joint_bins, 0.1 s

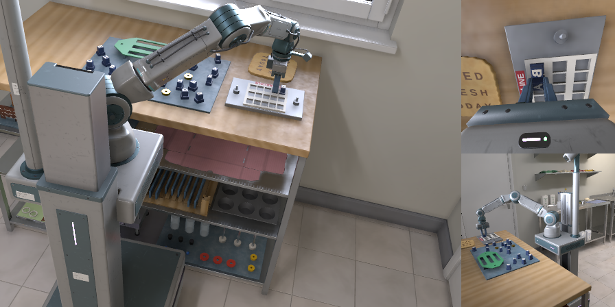R joints 59 57 34 66 -31 64 -115, 546 -437 41, 1 -2 -100, -100 0 -1, 20. Torso joints 499. Base. Camera -948 -418 971, 76 5 -65, 17 -98 11

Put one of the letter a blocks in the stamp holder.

128 128 128 128 128 128 128 0 128 128 128 128
